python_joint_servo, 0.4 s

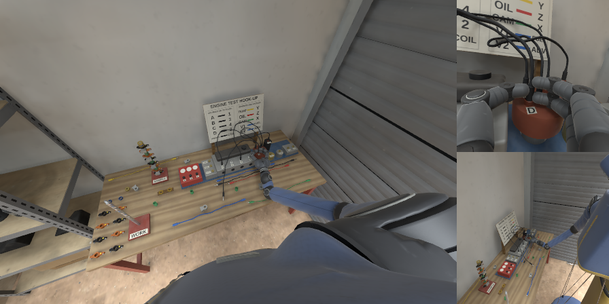R joints 9 40 -50 75 56 -6 136, 809 -519 119, 96 -26 5, -26 -96 7, 4, tips 0 -18 158, 15 8 161, -15 10 161. Torso joints 926. Base. Camera 127 -33 1011, 62 -21 -75, -33 -94 0
arm.servo_j([0.150, 0.701, -0.874, 1.317, 0.978, -0.102, 2.376])
arm.gripper.move(0.004)
arm.move_thumb(0.000, -0.018, 0.158)
arm.move_index(0.015, 0.008, 0.161)
arm.move_middle(-0.015, 0.010, 0.161)
torso.move(0.926)
base.move(0.000, 0.000, 0.000)

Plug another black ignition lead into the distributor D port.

arm.servo_j([0.146, 0.705, -0.873, 1.326, 0.979, -0.104, 2.369])
arm.gripper.move(0.000)
arm.move_thumb(0.000, -0.002, 0.149)
arm.move_index(0.015, -0.005, 0.152)
arm.move_middle(-0.015, -0.005, 0.152)
